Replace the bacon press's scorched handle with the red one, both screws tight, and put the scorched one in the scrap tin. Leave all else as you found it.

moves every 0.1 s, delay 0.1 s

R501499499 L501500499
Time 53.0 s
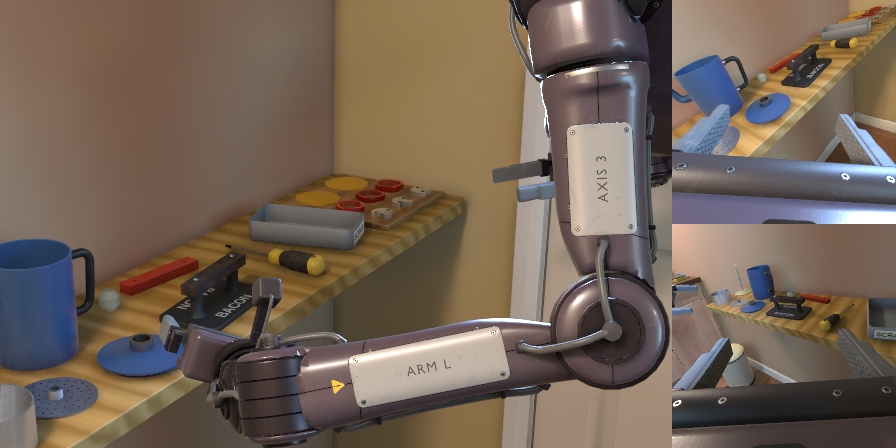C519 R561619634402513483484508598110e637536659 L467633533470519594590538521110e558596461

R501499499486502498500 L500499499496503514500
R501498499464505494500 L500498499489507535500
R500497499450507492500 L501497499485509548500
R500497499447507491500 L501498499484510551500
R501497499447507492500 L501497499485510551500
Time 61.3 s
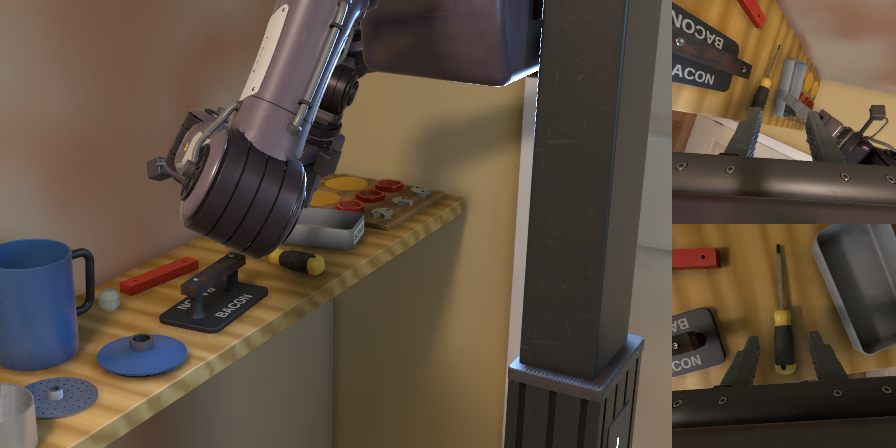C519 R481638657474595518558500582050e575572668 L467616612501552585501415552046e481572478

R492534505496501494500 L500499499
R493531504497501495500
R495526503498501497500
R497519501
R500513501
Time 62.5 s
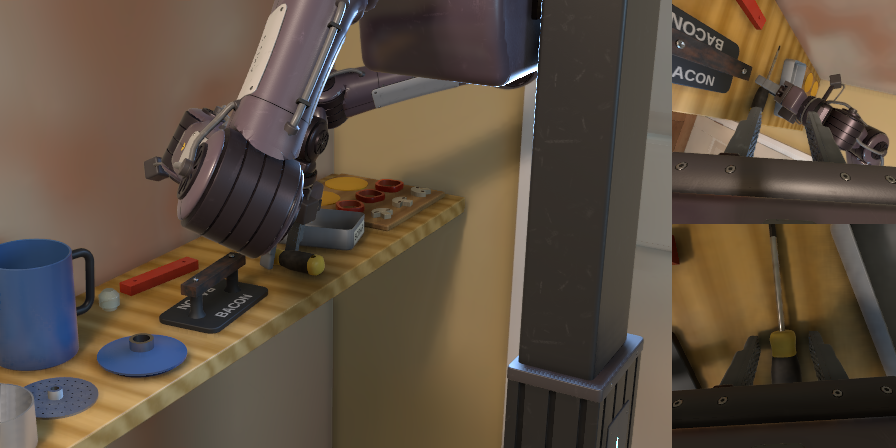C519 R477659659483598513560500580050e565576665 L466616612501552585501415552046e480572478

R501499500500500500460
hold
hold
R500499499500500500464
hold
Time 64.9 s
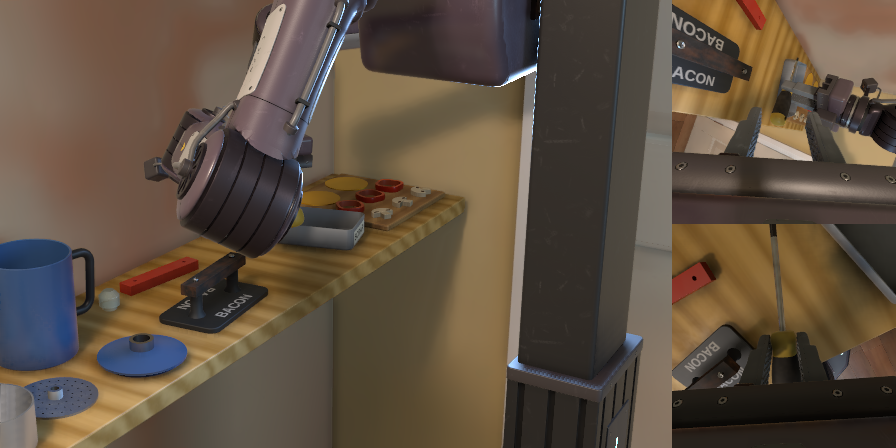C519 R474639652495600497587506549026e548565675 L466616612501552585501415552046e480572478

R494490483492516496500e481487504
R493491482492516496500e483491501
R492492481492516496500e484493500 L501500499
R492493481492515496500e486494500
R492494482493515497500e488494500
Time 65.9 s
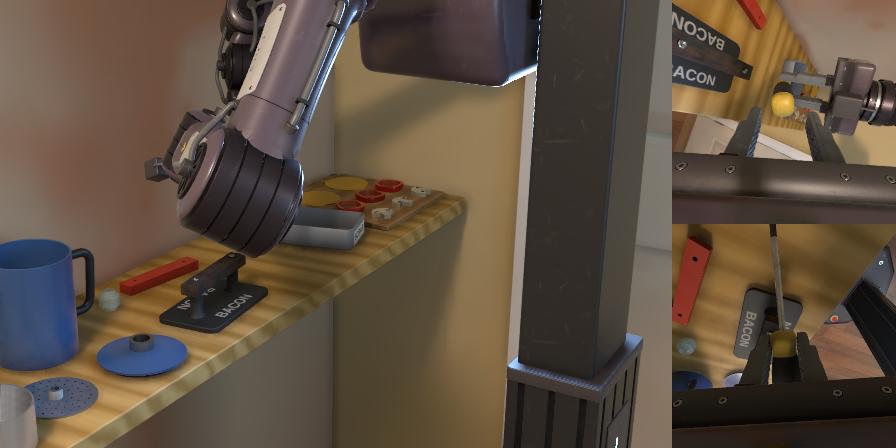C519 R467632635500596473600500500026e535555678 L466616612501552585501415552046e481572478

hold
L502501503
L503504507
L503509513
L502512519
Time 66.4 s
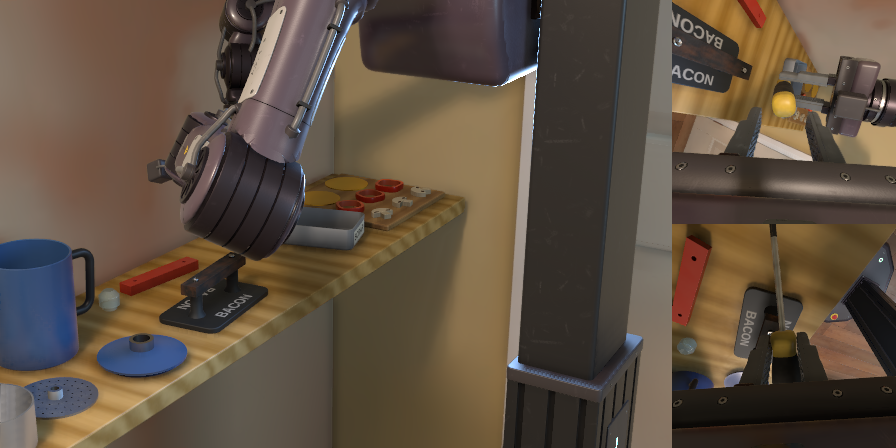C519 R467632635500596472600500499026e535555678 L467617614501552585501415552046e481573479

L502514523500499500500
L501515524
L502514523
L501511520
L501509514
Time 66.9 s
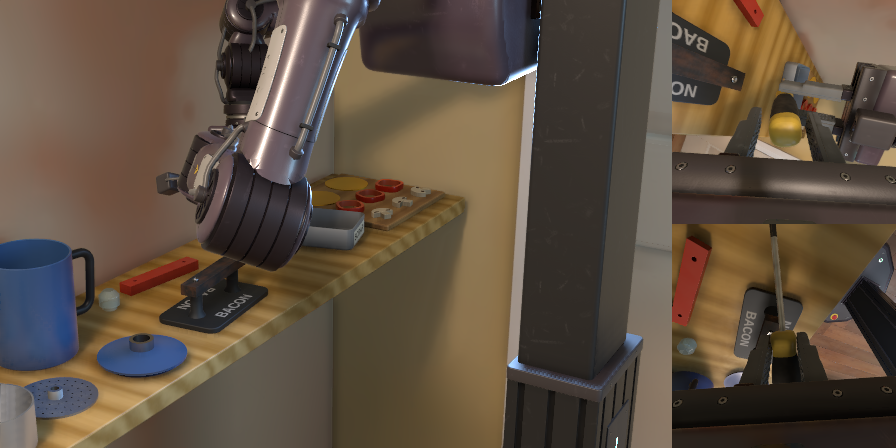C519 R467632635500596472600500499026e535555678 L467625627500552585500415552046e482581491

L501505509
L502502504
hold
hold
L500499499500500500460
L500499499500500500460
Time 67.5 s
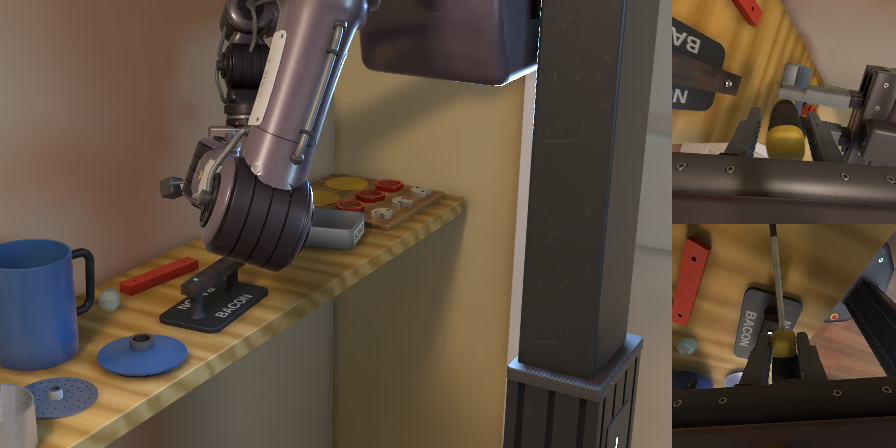C519 R467632635500596472600500499026e535555678 L467628630500552585500415552046e482583496

L501499499500500500460
L501499499500500500460
L501500499500500500471
hold
hold
hold
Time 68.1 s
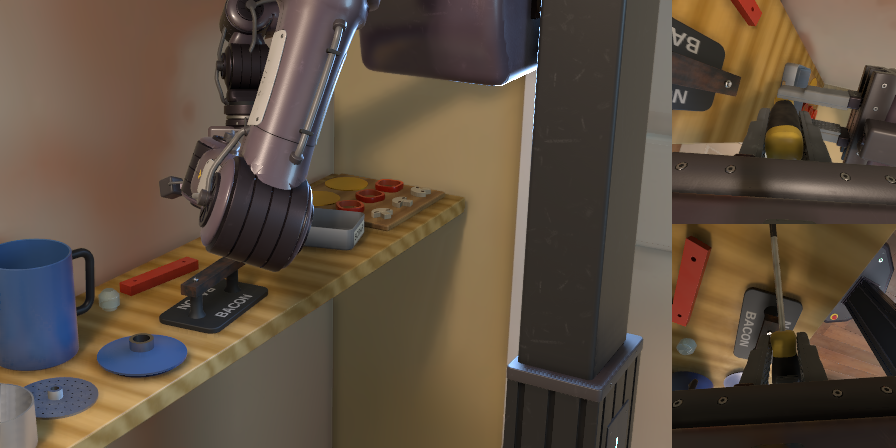C519 R467632635500596472600500499026e535555678 L467627630500552585500415552028e482583496

hold
hold
R500499500500500500520
hold
hold
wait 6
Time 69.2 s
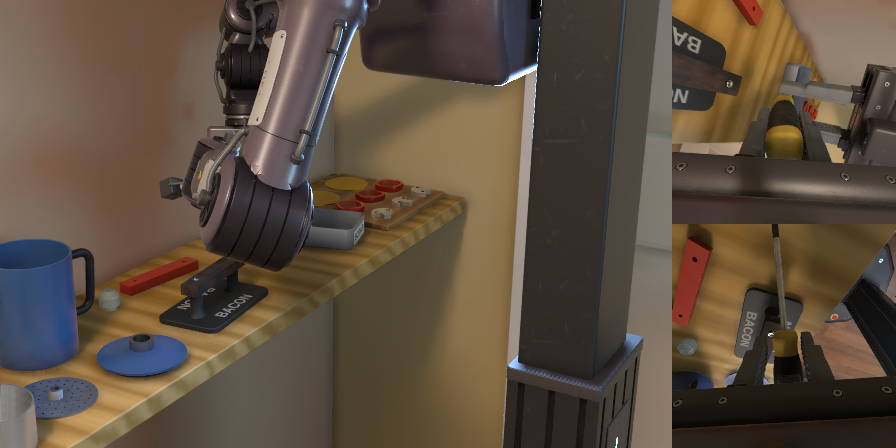C519 R467632636500596472600500499041e535555678 L467628630500553585500415553028e482583496

hold
hold
hold
R502494500
R502488503501500501500e499490506
R504482509503499501500e499480512
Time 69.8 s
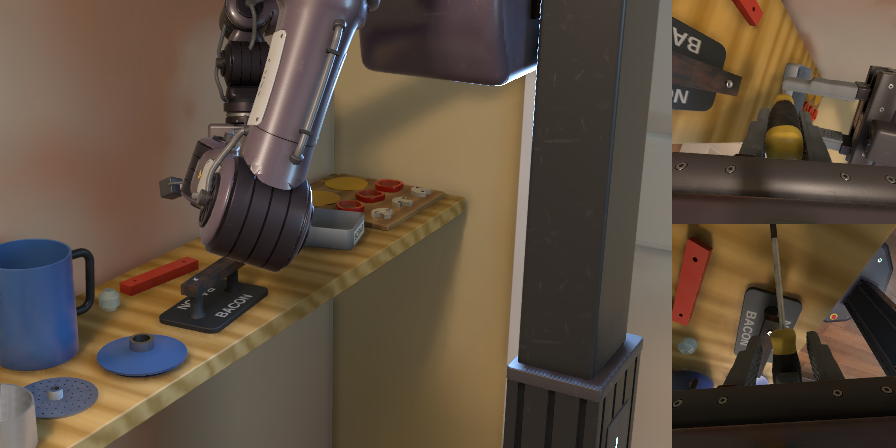C519 R467631636500596473600500499046e535555678 L467628630500552585500415552028e482583496

R508479516505498500500e500473515
R514481526509497500500e504470516
R519485533512495500500e509469516 L501498499500501501500
R522491535513495500500e511471514 L501497499499505503500
R521496534512495500500e511472512 L501495498498508505500
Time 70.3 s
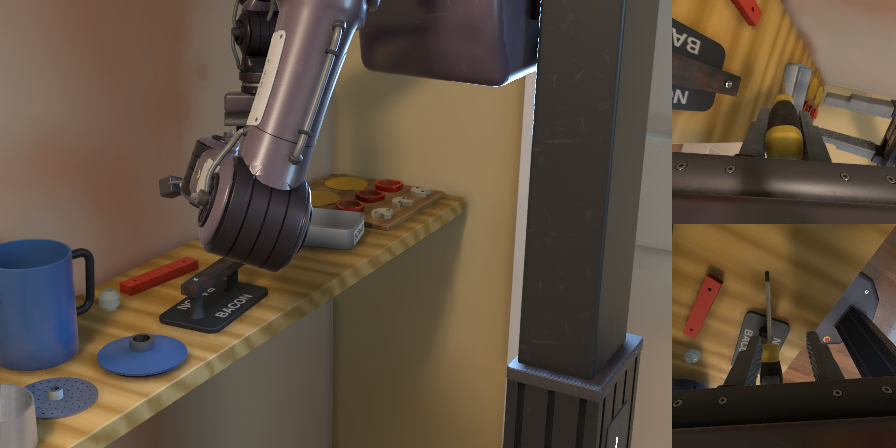C519 R473622649500599488600501505046e538540686 L467627630501553585502415553028e482583496

R516499525509496500500e507478508 L501493497498511506500
R510499515506494500500e501483504 L501491497497514508500
R504500507503479500500e495482502 L500490496497515509500
R501499501501461500500e494485501 L500490495497516508500
R501499499501453500500 L500491494497516508500
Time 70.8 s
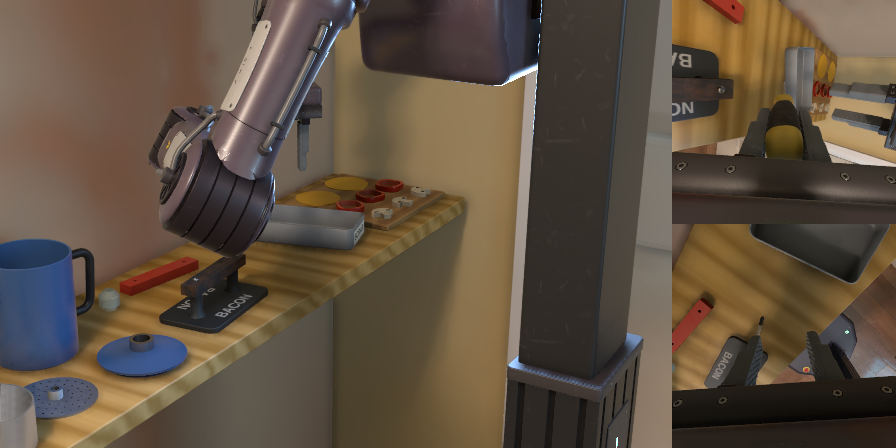C519 R479622660500600500595500531046e541528691 L468623629513558580526420554028e473580498

R501499498500452500500 L500491494497515509500
R501499499500451500500 L500491494496515509500
R501499499500451500500 L499491494496515508500
R500499499500451500500e496492500 L498492494497516508500
R501500499500452500500 L498493493497516509500
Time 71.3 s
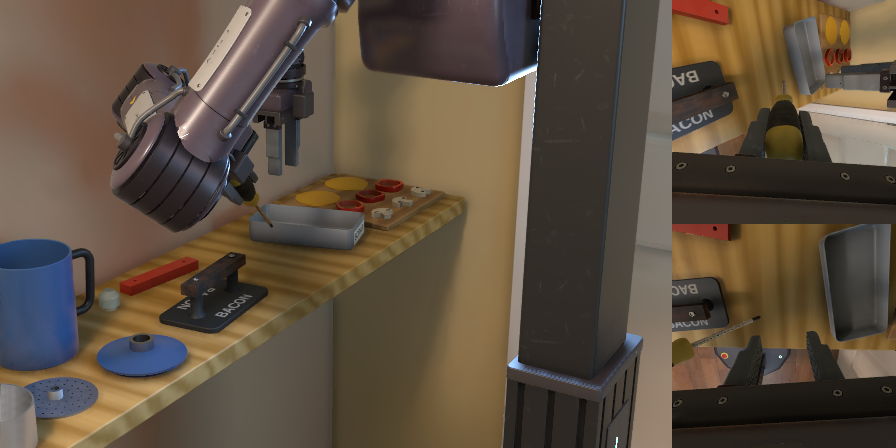C519 R479621659500600500532500595046e540524691 L467619626526567570554430547028e462575503

R501499499500452500500 L498492493497515509500
R501499498500452500500e495492499 L498492492496515508500
R501499499500451500500 L498492492496515508500
R501499499500454501500 L497492493497516509500
R499500497498471502500 L498493493497516509500
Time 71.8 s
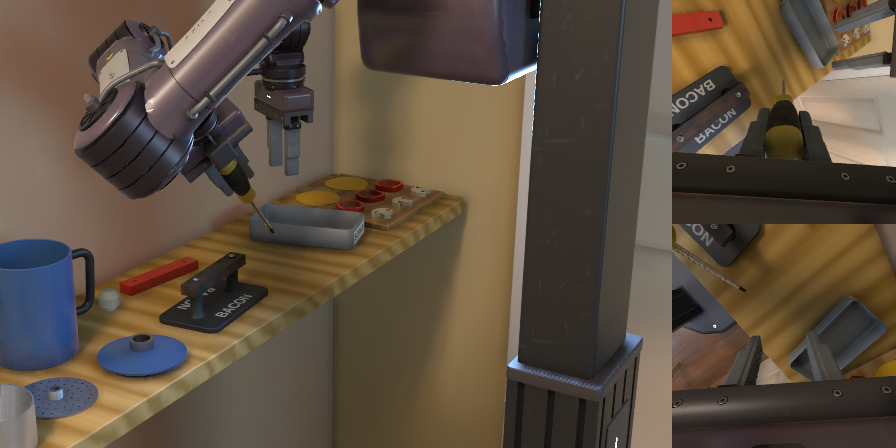C519 R479621659500600500444500583046e538520691 L465615623533576556576444532028e452569509

R497502493496489503500 L498492492497515509500
R494505488492495506500 L497492492497515508500e481480514
R492506484489495508500 L496493492496515508500e479475515
R491506483487495509500 L495493491496515509500e481475515
R490507482487494510500 L496493492497516509500e483475514
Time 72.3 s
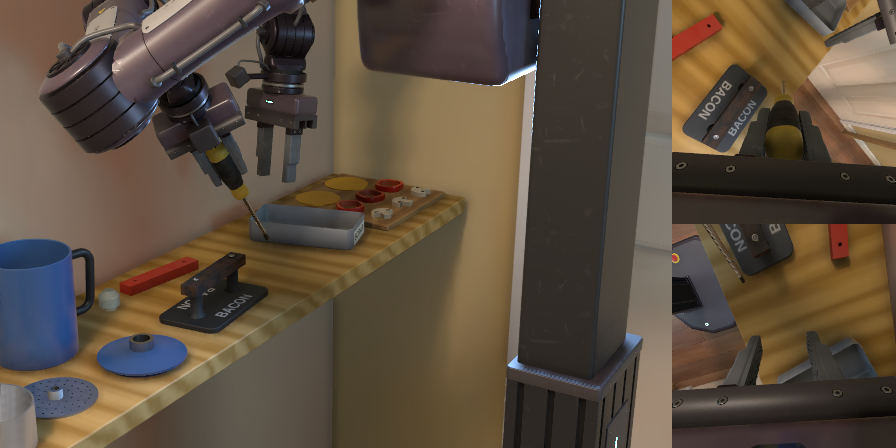C519 R476624654491599486427503568046e542521692 L463611619534585541591459510028e443560516

R490508481486494511500 L496493491497516509500e485475514
R490507481486494511500 L495493491497515508500e487475514
R491507482486494510500 L495493491496515508500e488474514
R491508482486494510500 L495493491496515509500e489474515
R490508482486494511500 L495493491497515509500e491475515
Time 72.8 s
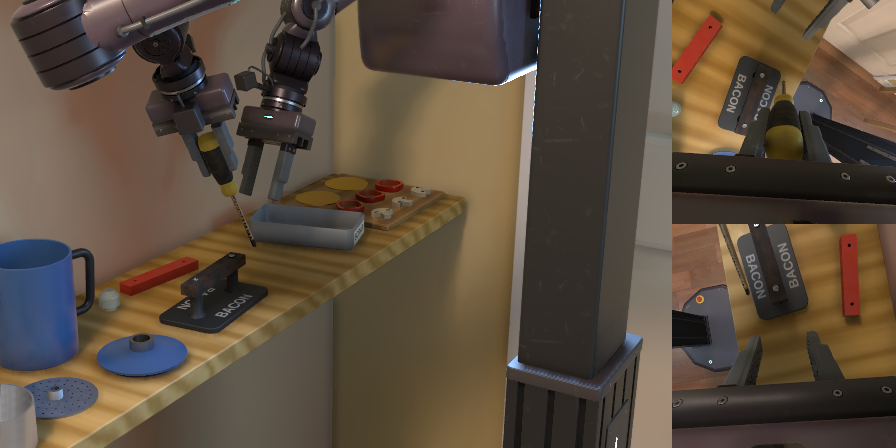C519 R470628644476588459419505558046e548527692 L460608615529592525595474484028e435546523

R491508482486494511500 L494493491497516508500e492474513
R492508483486494510500 L494493491497516508500e493472513
R493509484486494510500 L494494491497515509500e495474513
R494510486487494510500 L494494491496515509500e496474512
R495510488488494509500 L494494491496515509500e497474512
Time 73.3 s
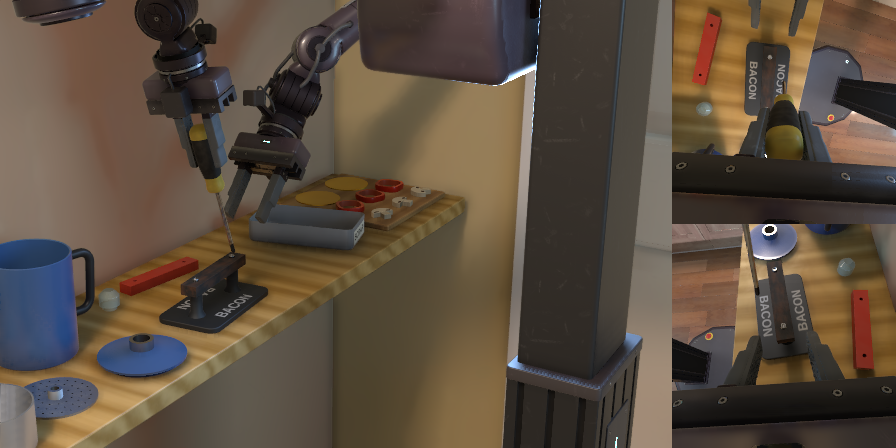C519 R465634636467568434412502547046e548536691 L456605610519597512590488458028e431531529

R497507492491496507500 L493494491497515508500e499476513
R499504495494498504500 L493495491497515508500e500476512
R501502497498499502500 L493497491497515508500e500475512
L495498491497513508500e502478511
R501499499500500500500 L496498493498510506500e501483507
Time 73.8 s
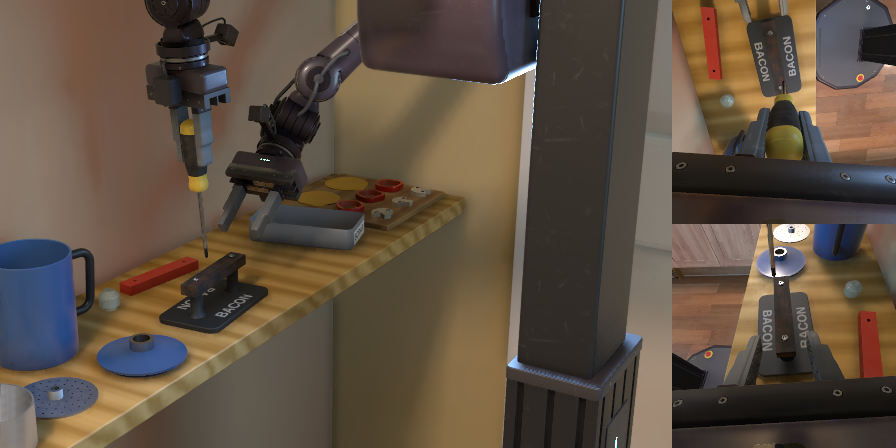C519 R464637633466556425409499541046e545542688 L452603606505600502575498434028e430518535

L498500496499506504500e501489505
L499501497499503502500e500495503
hold
hold
hold
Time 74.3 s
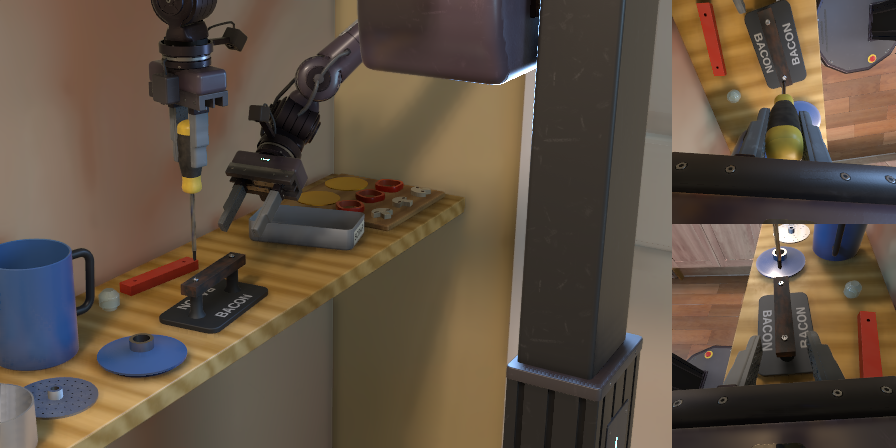C519 R464637633466556425409500541046e545542688 L451603605500600500570500428028e431512538

hold
hold
hold
L501499498
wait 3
R500502497 Le500496501
R498506495
R497512491 Le501492502
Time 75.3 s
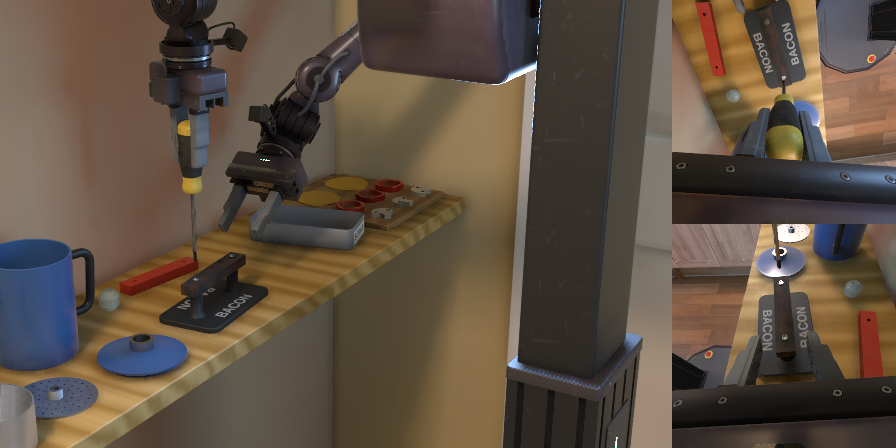C519 R464637633466556425409500541046e545542687 L451603605500600500570500428028e431512538

R496516488
R496518489 Le501492502
R496517490
R498514493
R499509496
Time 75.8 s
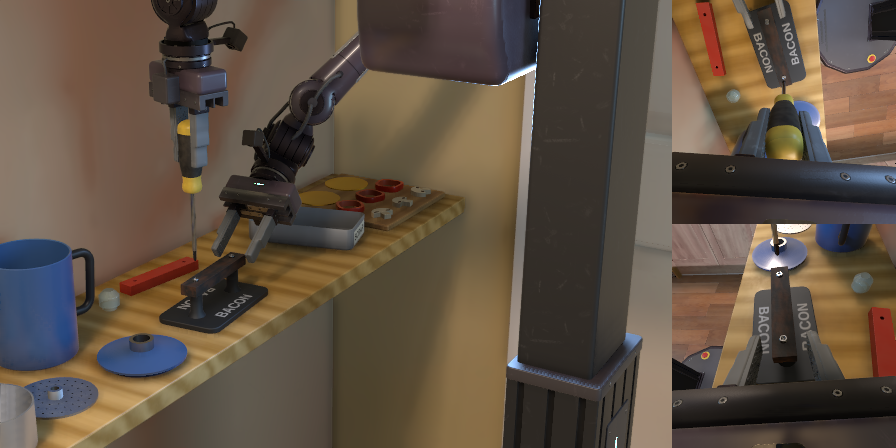C519 R462646628466556424409500541046e540549683 L451603605500600500570500428028e431508539

R500504498
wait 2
R501499499500500500460
R501499499500500500460
R501499499500500500460
hold
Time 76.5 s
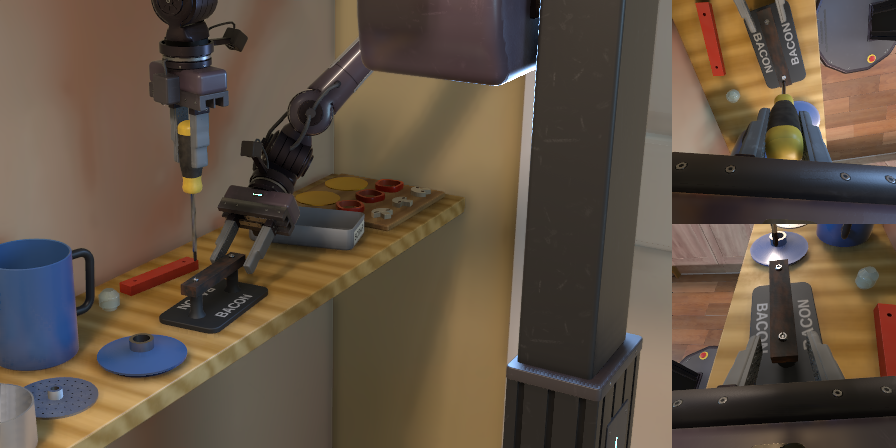C519 R461649627466556424409500541046e539551682 L451603605500600500570500428028e431508539

hold
R500499499500500500467
hold
hold
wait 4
L501511498
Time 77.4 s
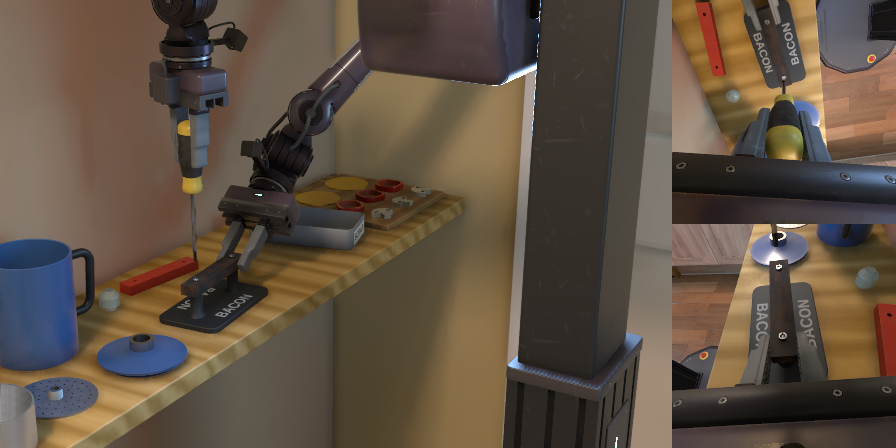C519 R461649627466556424409500541025e539551682 L451603605500600500570500428028e431508539

L501521498e500509504
L501520498e500508504
L500512498501496500500
L501506498500478500500
L502506498500459500500
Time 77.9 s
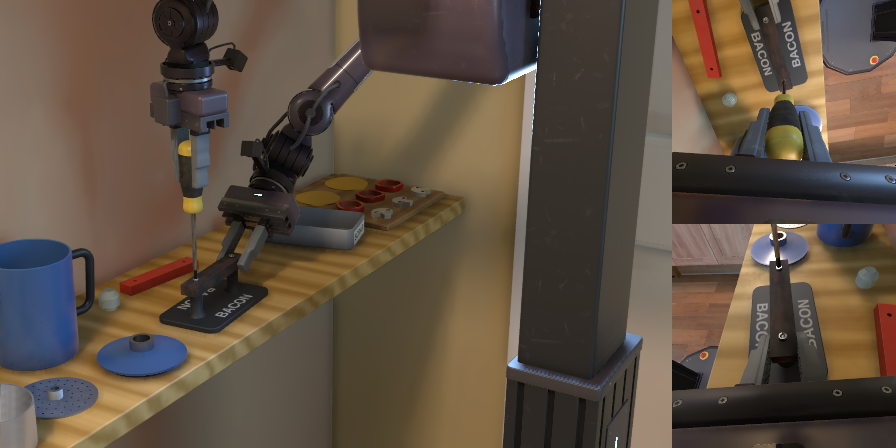C519 R461649627466556424409500541025e539551682 L451610604500600500571500430028e431511540

L502505499500450499500
L502505498500447499500e499505499
Re498501500 L502505498501447499500e500502500
Re498501499 L502505499501447499500e500502501
L502505499500447499500e500503501
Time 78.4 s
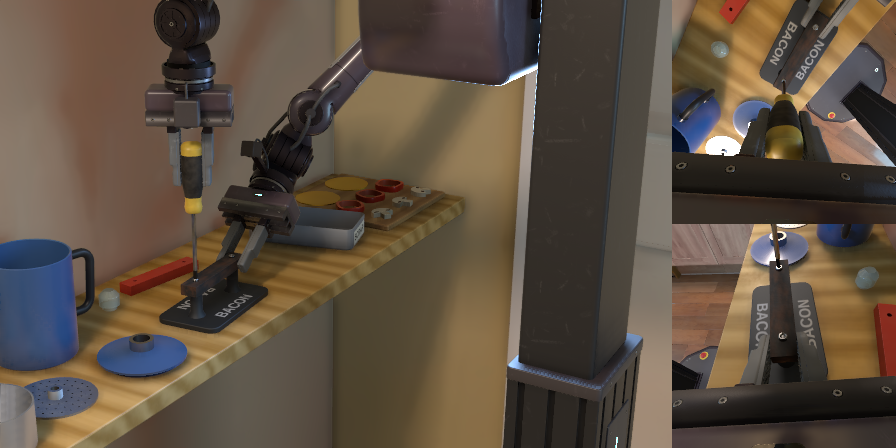C519 R461649627466556424409500541025e539551682 L452610604500600500599500511028e431514539

L502505500500448499500e500506501
L502505500501447500500e500504500
L502505499501447500500e499505500
Re497500499 L501505499501447499500e500503500
L501505500501447499500e500501500
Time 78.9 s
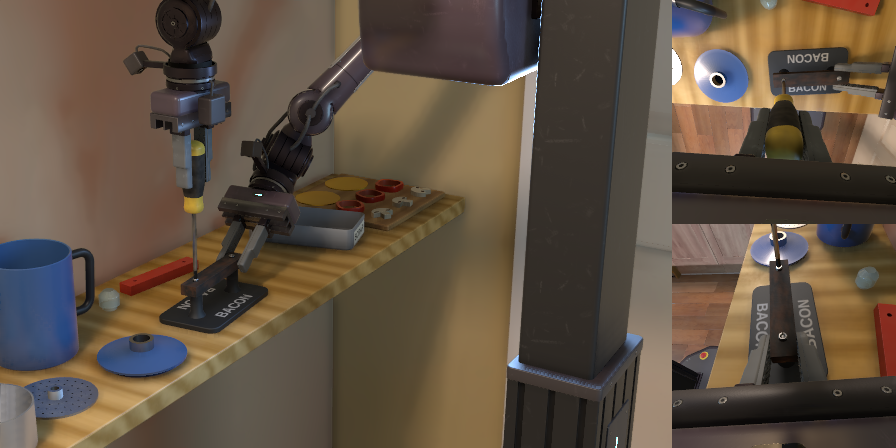C519 R461649627466556424409500541025e538551682 L452610605499600499545501589028e431515540

L501505500501448500500e499504500
L501505500501448500500e500502500
L500505500501447499500e500504499
Re498501499 L500505499501447499500e500505499
L500505499501447500500e500503499
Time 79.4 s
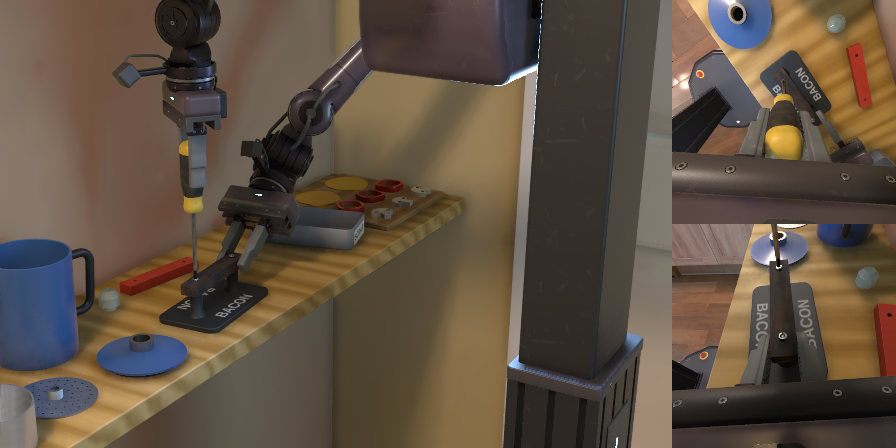C519 R461649627466556424409500541025e538551682 L452610605500600499450501586028e431514541

L500505499501447500500e499505498
L500505499501447500500e500502499
L500505498501447500500e498506498
L500505498501448500500e499505497
L500505498501451500500e500501499
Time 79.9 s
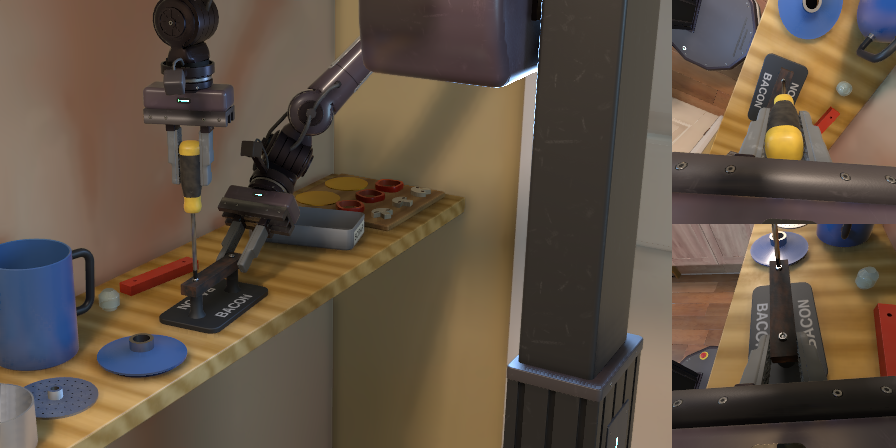C519 R461649627466556424409500541025e538551682 L451610606500600499400500505028e431515540

L500505498501469500500e500503499
Le499503498
L500505498501498500500
hold
L501504498
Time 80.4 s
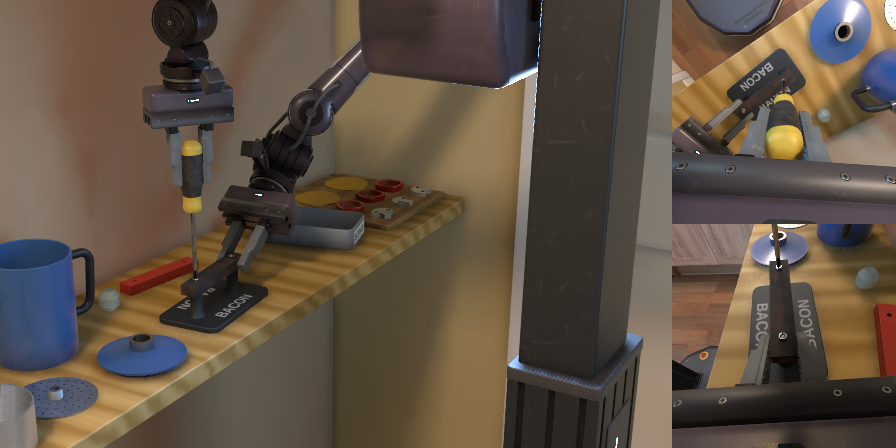C519 R461649627466556424409500541025e539551682 L451610605500600499409500459028e431514540

L501500498
L501495498501504500500e501490501
L501494499500523500500e502480505
L502496499500544500500e503482507
L502499499500553500500e503485506
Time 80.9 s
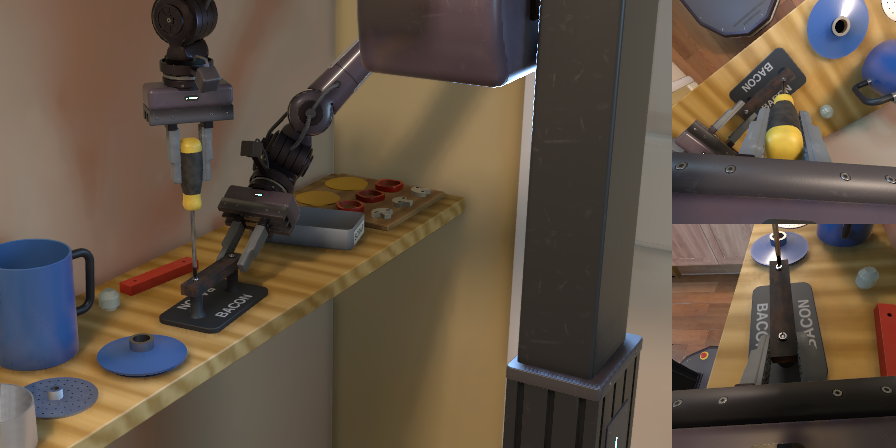C519 R461649627466556424409500541025e539551682 L451609605500600500404500473028e431510541

L502499499500555500500
L501499499500555500500
L501499498500555500500
L501499498501555500500
L502499498501555500500
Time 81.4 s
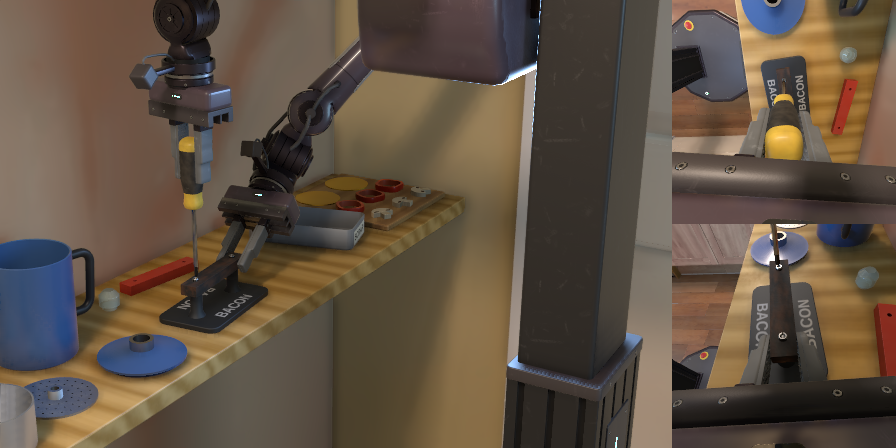C519 R461649627466556424409500541025e539550682 L452609605500600500428500569028e433503543

L502500498500555500500
L501500498500554501500e507485509
L501499498500555500500
L501499498500555500500
L500499497501555500500e509485509
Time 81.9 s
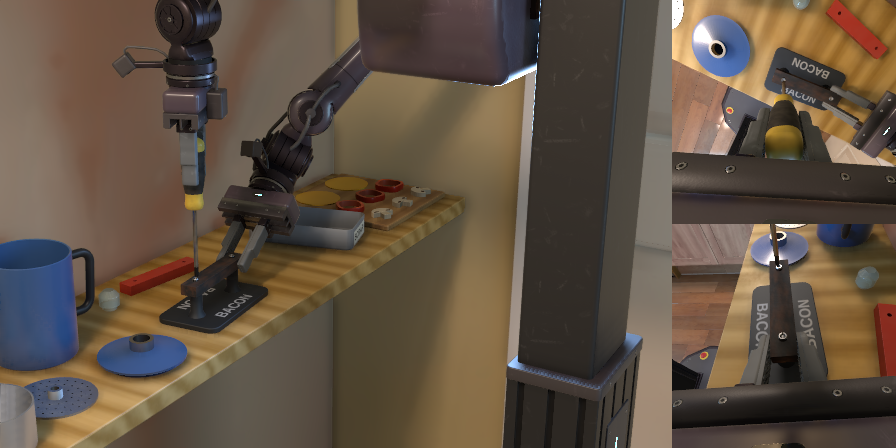C519 R461649627466556424409500541025e539551682 L452609605500600500524500597028e436495546

L500499497501555500500e507488506
L500499498500555500500e500500501
L500499498500555500500e499503500
L499499498500554500500e499502500
L500500497500554500500e499503500
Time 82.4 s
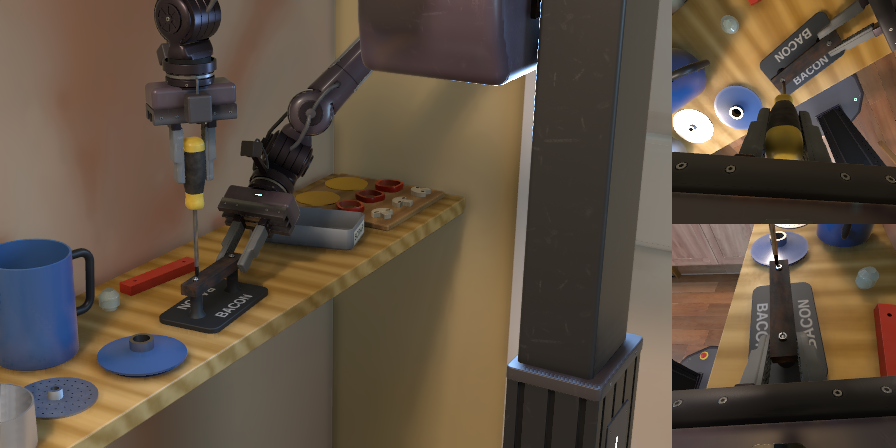C519 R461649627466556424409500541025e539551682 L452609605500600500596500528028e438491548

L500500498500555500500e500501501
L499499498500555500500e499502499
L499499499501555500500e500501500
L499500499500555500500e500501501
L500499499500555500500e499502500
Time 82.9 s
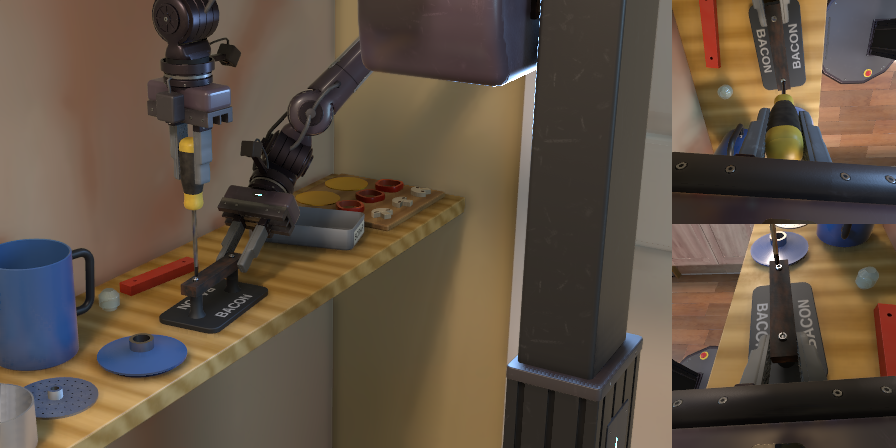C519 R461649627466556424409500541025e539551682 L451609604500600500573500432028e438491547

L500500499500551500500e500502502
L500504499500532500500
L500507499500508500500
L501506498500479500500
L502505497500456500500
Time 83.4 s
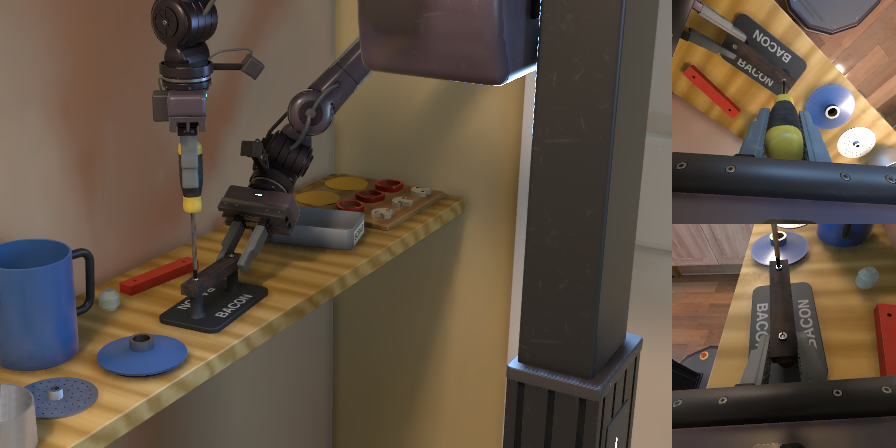C519 R461649627466556424409500541025e539551682 L451610605500600500513500401028e438492548

L502505497500446499500
L501504497500444499500
L502504497500444499500
L502504498500444499500
L502504498500444500500
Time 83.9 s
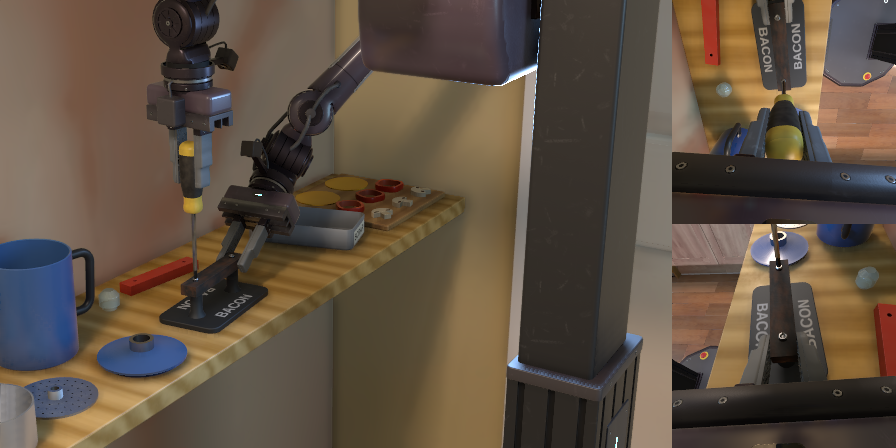C519 R461649627466556424409500541025e539551682 L451610604500600500588500452028e434500544

L502504498500444500500e496515496
L502504498501443499500e497515496
L502504498501443499500e498511497
L502504499500444499500
L502504499500444499500
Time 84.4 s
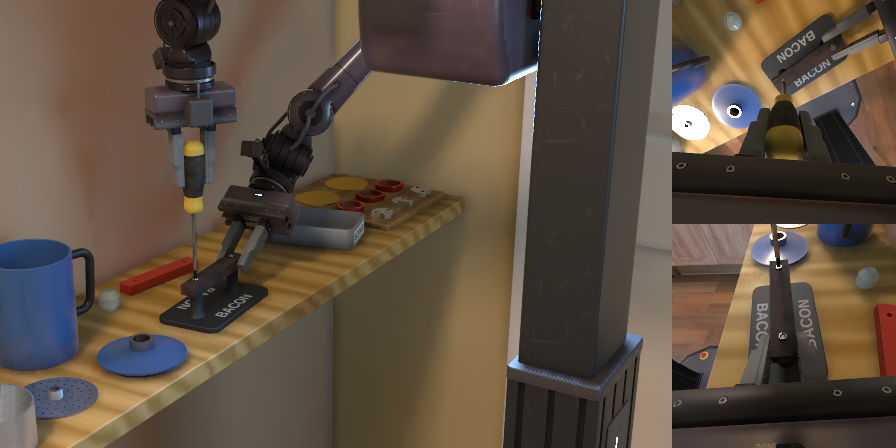C519 R461649627466556424409500541025e539551682 L452610605500600500585500553028e432507542

L501504499500444499500
L501504499501444499500
L501504499501444499500e499515496
L501504499500444500500e499507500
L500504499500444499500e501502501
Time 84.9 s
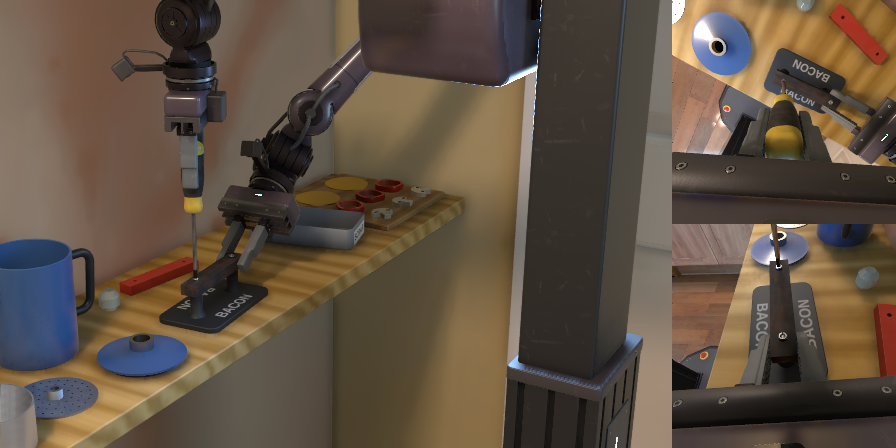C519 R461649627466556424409500541025e538550682 L452610605500600500498500600028e431514540

L500504499500444499500e499504499
L500504499500444500500e500503501
L501504499500444500500e499505500
L500504498501443500500e500501499
L500505498501443500500e499502499
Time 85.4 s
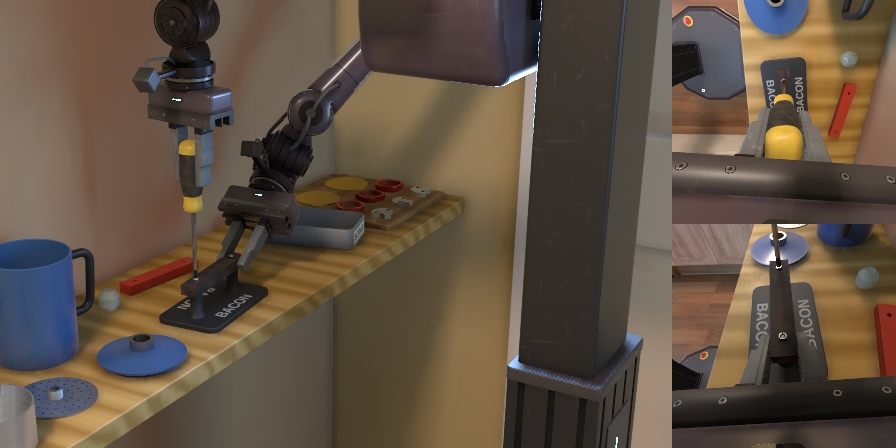C519 R461649627466556424409500541025e539551682 L452610605500600499412500548028e431515540

Re497501498 L500505498501444499500e500502499
L500504498500448499500e499502499
L500500498500467500500e498505498
L501496498500491500500
L501495498500521500500
